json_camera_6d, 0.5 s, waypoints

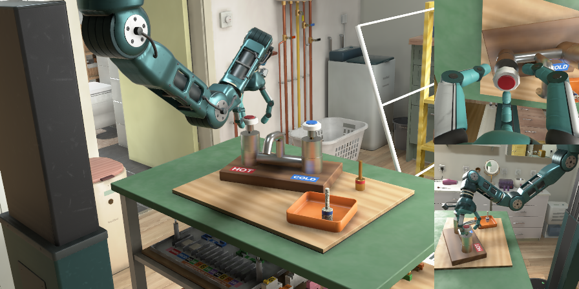R 95 -74 1597, 7 94 32, 42 27 -87, 66, tips 0 -41 152, 35 20 152, -36 21 152. Base. Camera 631, -6 -94 -32
{"arm": {"position": [0.095, -0.074, 1.597], "rotation": [0.904, -0.196, 0.379, 0.421, 0.265, -0.867], "gripper": 0.066, "thumb": [0.000, -0.041, 0.152], "index": [0.035, 0.020, 0.152], "middle": [-0.036, 0.021, 0.152]}, "base": [0.000, 0.000, 0.000]}

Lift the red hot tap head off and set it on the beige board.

{"arm": {"position": [0.095, -0.073, 1.597], "rotation": [0.909, -0.191, 0.369, 0.410, 0.269, -0.871], "gripper": 0.056, "thumb": [0.000, -0.037, 0.152], "index": [0.031, 0.018, 0.152], "middle": [-0.032, 0.019, 0.152]}, "base": [0.000, 0.000, 0.000]}
